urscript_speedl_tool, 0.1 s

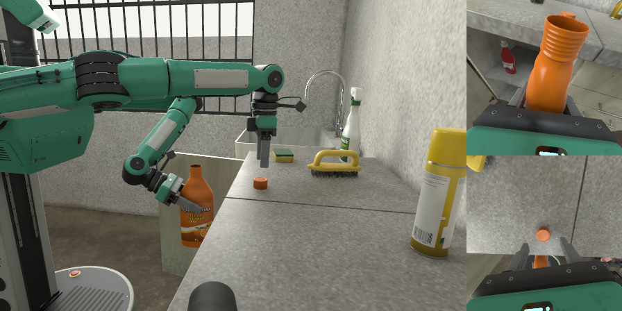R 81 202 723, -1 100 0, 4 0 -100, 66. L -97 355 762, 87 49 -2, -2 0 -100, 61. Camera 1155, 0 26 97, 100 -1 0

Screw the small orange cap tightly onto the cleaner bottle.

speedl(in_tool([-0.003, 0.001, 0.009, 0.00, 0.00, 0.00]), a=5) # right
rq_move(103) # right
speedl(in_tool([-0.004, -0.003, 0.000, -0.07, -0.01, 0.03]), a=5) # left
rq_move(136) # left
